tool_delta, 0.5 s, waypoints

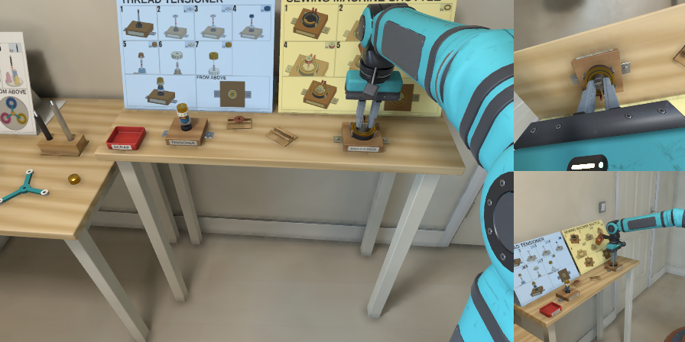R 230 522 690, 0 100 1, -99 0 11, 16. Camera 580, -3 70 72, 100 5 0

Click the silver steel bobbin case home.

R500500513500500500501
